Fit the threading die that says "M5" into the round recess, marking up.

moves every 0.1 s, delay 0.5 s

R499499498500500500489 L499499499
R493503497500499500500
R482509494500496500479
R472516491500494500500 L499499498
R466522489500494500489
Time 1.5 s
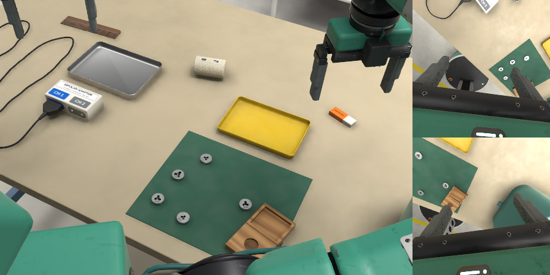C547 R561630398500600501599500516110e601584314 L440619423501600500599499516110e366578367

R464528489500494500500
R464532489500494500489
R467535490500494500500
R469537490500494501490
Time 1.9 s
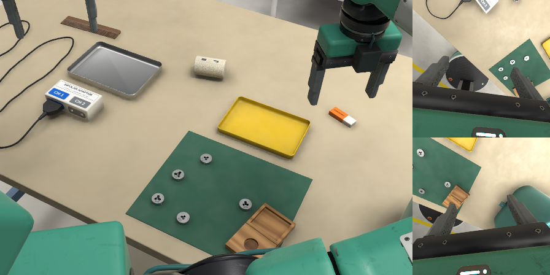C547 R554635396500600500598500521089e600583315 L440620423501600499599500516110e366578367

R471539491501494501500
R474541492501495501489
R477542492500494500500
R479544493500494500500
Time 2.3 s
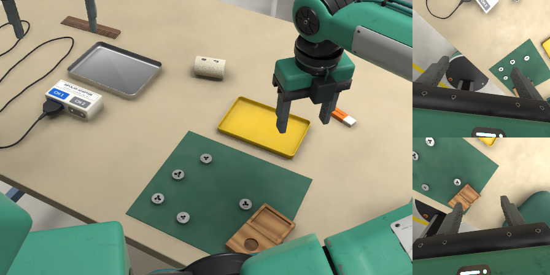C547 R538650392501600500595499531058e598580321 L440619423501600499599500516110e366578367

R483542495500494500500
R487539496501494501500
R492533496501494501500
R495525497500494500500
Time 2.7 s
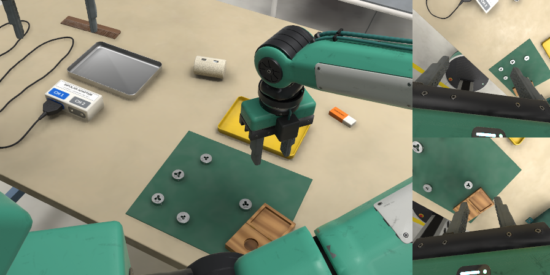C547 R527668389501600500592499539046e593578332 L440619423501600499599500516110e366578367

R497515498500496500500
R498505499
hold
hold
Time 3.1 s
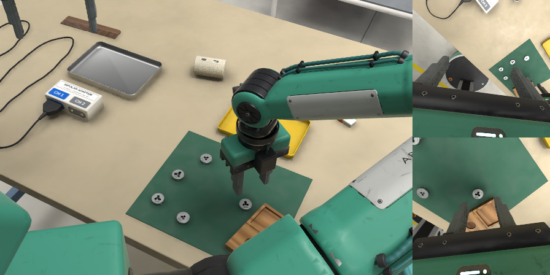C547 R523683388500600500589500546046e588579343 L440620423501600499599500516110e366578367

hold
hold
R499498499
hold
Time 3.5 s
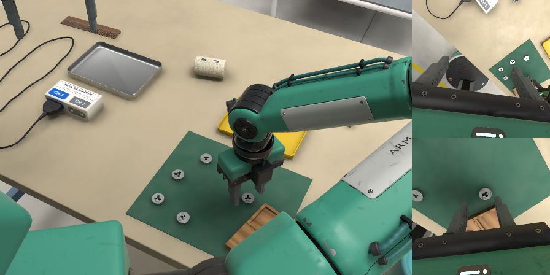C547 R522687388500600500587500549046e587580346 L440619423501600499599500516110e366578367

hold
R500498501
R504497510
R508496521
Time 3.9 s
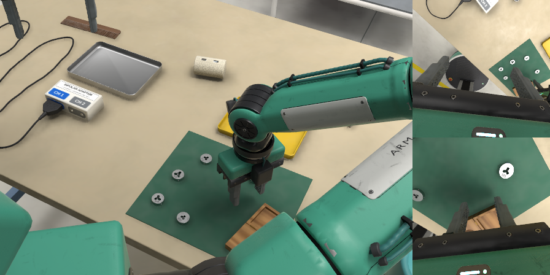C547 R522687388500600500587500549046e587580346 L440619423501600499599500516110e366578367

R511498529
R511500531500499500500
R510502526
R507502519
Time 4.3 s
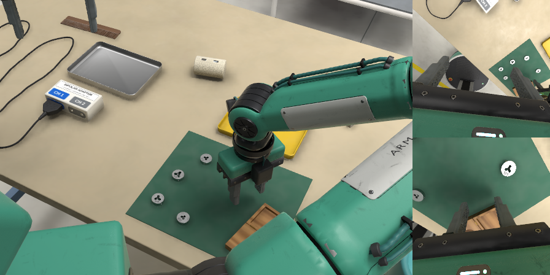C547 R523686391500600500587500549046e587579346 L440619423501600499599500516110e366578367

R503501509
R501500503
hold
hold
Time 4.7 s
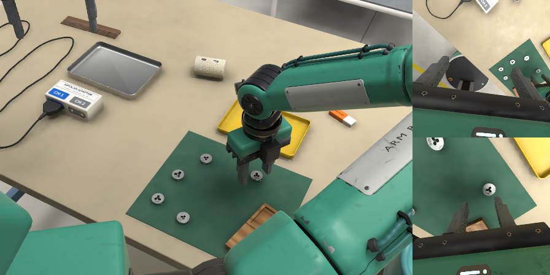C547 R527687402500600500587500549046e585580349 L440620423501600499599500516110e366578367

R499504499
R499509499
R499511499
R499510499
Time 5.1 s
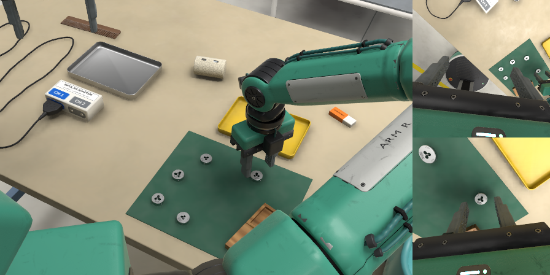C547 R529687405500600500587500549046e584581351 L440619423501600499599500516110e366578367

R499507499
R500503499
R500500499
hold
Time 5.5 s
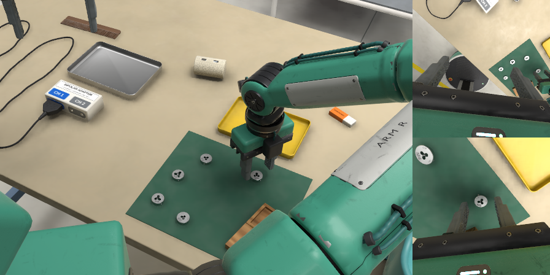C547 R528691405500600500587500549046e583582352 L440619423501600499599500516110e366578367

R499499499500500500460
R499499499500500500460
R499499499500500500464
hold
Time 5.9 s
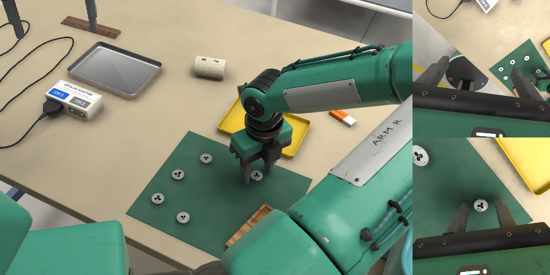C547 R529693405500600500587500549046e583582353 L440619423501600499599500516110e366578367

hold
hold
R499491496
R499484492
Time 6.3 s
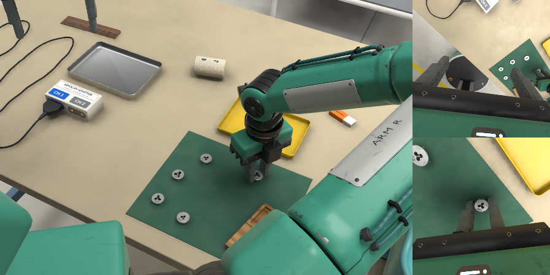C547 R528693405500600500587500549024e583582354 L440619423501600499599500516110e366578367

R497479483
R496478472
R494481459
R493486450
R493492447
R493496447e517513475
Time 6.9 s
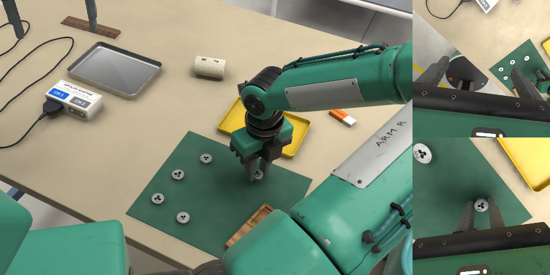C547 R528689403500600500587500549024e585581349 L440620423501600499599500516110e366578367

R493501454
R494504462
R496505473
R497504483
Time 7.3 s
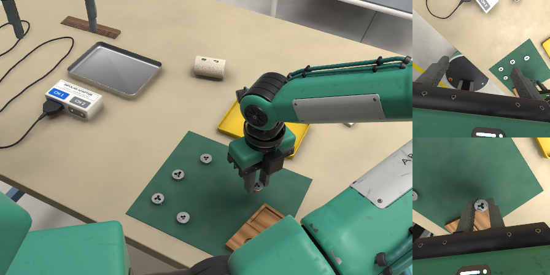C547 R525682382500600500587500549024e593582337 L440619423501600499599499516110e366578367

R499502491
R499500496
hold
hold
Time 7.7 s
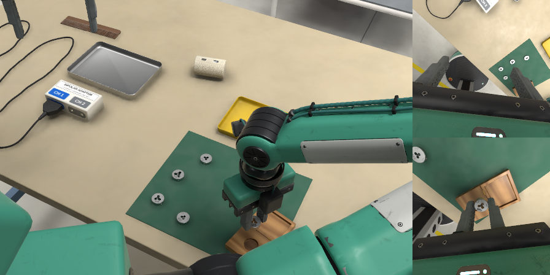C547 R523684366500600500587500549024e597587330 L440619423501600499599500516110e366578367

hold
R500501499
R500503499
R500504498
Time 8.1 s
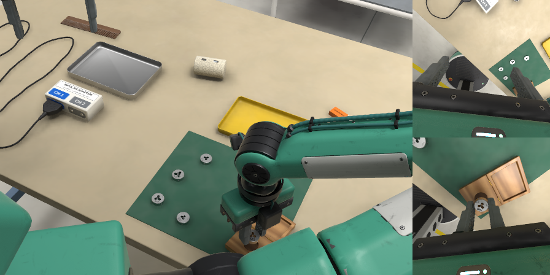C547 R523685364500600500587500549024e598587329 L440619423501600499599500516110e366578367

R499504498
R499504498
R499504498
R500504499
R500504499
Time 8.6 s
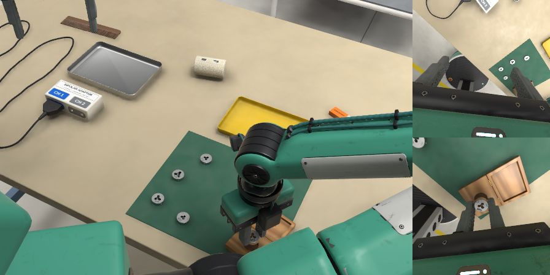C547 R523686364500600500587500549024e598588330 L440619423501600499599500516110e366578367

R499503499
R499503498
R500504499
R500504499
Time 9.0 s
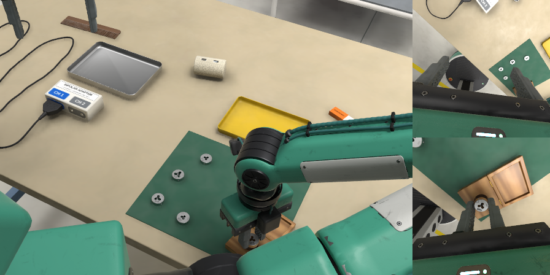C547 R523688364500600500587500549024e597588331 L440619423501600499599500516110e366578367

hold
hold
hold
R499499499500500500522
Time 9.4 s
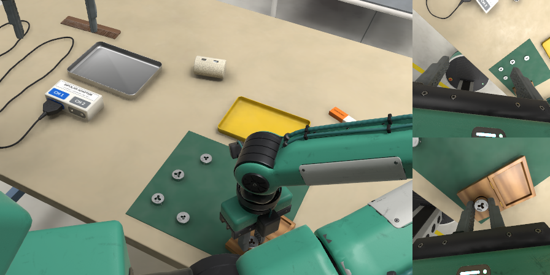C547 R523690364500600500587500549024e597589333 L440619423501600499599500516110e366578367

hold
hold
hold
R500495499
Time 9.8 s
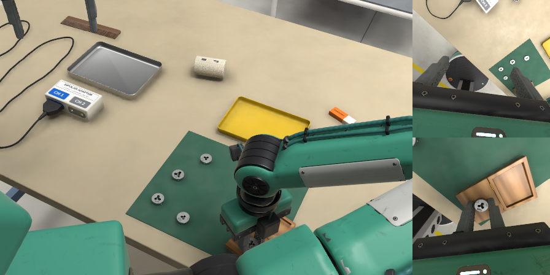C547 R523691364500600500587500549024e597589333 L440619423501600499599500516110e366578367

R500487499
R499476498
R499467499
R500459501
R500454501
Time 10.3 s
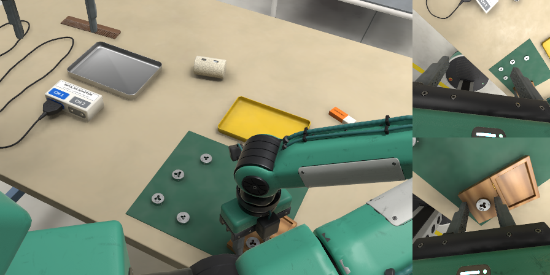C547 R523690364500600500587500549046e597589333 L440619423501600499599500516110e366578367

R500454500
R499460498
R499472497
hold
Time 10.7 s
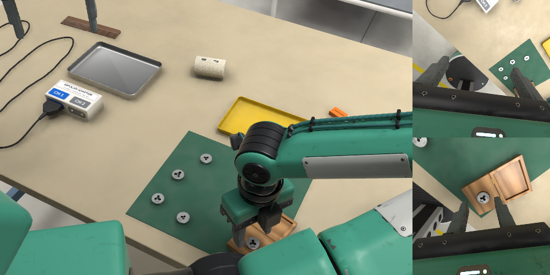C547 R523678364500600500587500549046e599585325 L440619423501600499599500516110e366578367

R500497499
hold
hold
hold
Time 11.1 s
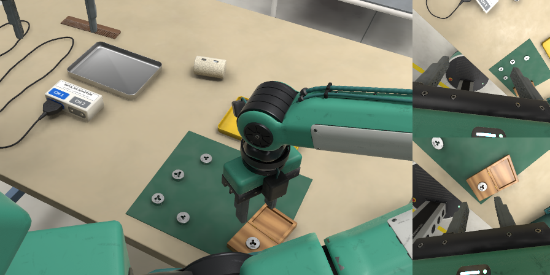C547 R523662364500600500587500549046e599580318 L440619423501600499599499516110e366578367

hold
hold
hold
hold
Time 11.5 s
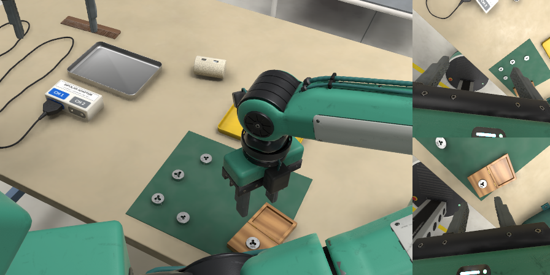C547 R523661364500600500587500549046e599580317 L440620423501600499599500516110e366578367

hold
hold
hold
hold
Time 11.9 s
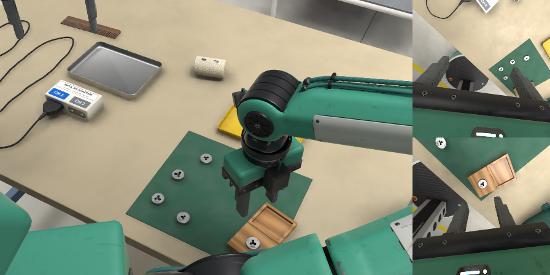C547 R523661364500600500587500549046e599580317 L440619423501600499599500516110e366578367

hold
hold
hold
hold
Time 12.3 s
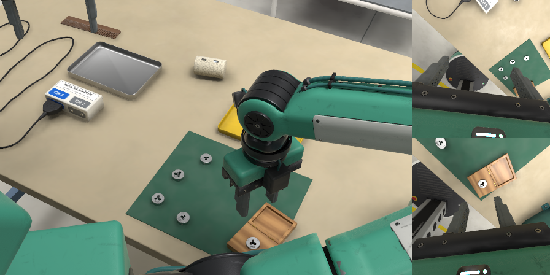C547 R523661364500600500587500549046e599580317 L440619423501600499599500516110e366578367

done
